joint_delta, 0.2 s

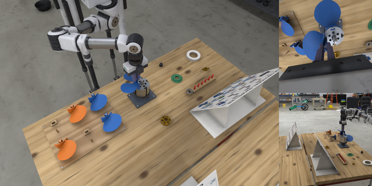R joints 71 104 -77 116 -72 96 -133, 652 -82 196, 1 -1 -100, -1 100 -1, 11. Torso joints 638. Base. Camera 1177 -411 952, -48 32 -82, 57 82 -1

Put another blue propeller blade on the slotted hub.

R500497495503495496501489 B500500500
